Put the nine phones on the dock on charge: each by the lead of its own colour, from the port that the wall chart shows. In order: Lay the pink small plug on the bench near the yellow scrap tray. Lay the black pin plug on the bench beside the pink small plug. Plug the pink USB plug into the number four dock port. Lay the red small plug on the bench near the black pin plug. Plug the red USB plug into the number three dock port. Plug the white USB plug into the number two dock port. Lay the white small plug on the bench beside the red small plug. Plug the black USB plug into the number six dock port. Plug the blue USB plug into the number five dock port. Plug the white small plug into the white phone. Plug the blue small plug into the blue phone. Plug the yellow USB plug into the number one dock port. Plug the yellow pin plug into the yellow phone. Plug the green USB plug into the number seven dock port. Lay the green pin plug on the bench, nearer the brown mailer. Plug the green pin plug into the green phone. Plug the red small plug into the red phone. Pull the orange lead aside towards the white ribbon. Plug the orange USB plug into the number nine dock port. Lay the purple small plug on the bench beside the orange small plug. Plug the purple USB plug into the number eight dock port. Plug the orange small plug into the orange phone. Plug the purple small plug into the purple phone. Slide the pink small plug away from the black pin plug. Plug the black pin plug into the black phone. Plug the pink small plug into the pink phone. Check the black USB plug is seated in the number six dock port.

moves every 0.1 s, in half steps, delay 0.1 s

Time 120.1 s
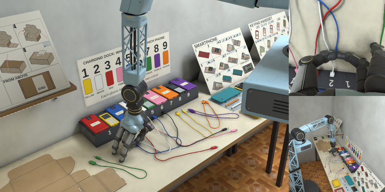C529 R472698514492600506429499429000t500490656i530605671m500507659r470596676e497517496

R500430497t500492501i500516489m500507499r500523486
R500418493t500490502i500520485m500512501r500522486
R501432494i500514489r500519486
R500454497t500495501
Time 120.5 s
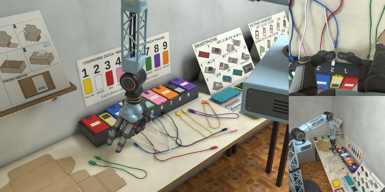C529 R472683513492599507429500429008t500483657i530620661m500514659r470617663e499504492

R500474500
R499486498i500501499r500502498
Rt500499500
R500498500
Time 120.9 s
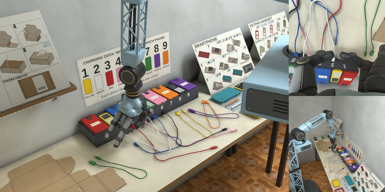C529 R472678513493599507429500429015t500480658i530624657m500518660r470624657e501498491

hold
hold
hold
R513516494500510500500t500502500m500498500
R524534485501520502500i500499501m500497499r500499501
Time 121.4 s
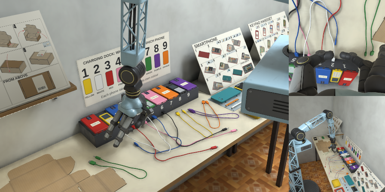C529 R473679512493600507427500431015t500480658i530625657m500518660r470625657e500499490

R520560486501516502500t500501500i500501500m500499500r500501500
R510578493500508500500t500501500i500499501m500498499r500499501
R504578499i500500499m500500501r500499500
R501562502r500499500
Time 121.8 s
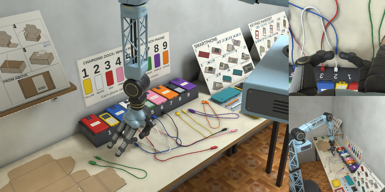C529 R476693510494599508422500438012t500481658i530624658m500516660r470624658e496508490

R500542500i500504497m500501500r500504496
R502526499i500503497r500503497
R500516500i500504496r500503497
R502510499i500501499r500503497
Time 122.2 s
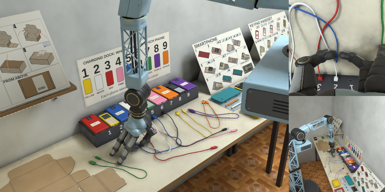C529 R476701511493599508422500437012t500482657i530625657m500517660r470619662e494518492

Rr500503497
Rt500499501r500503497
hold
Rr500503497
Rt500499502
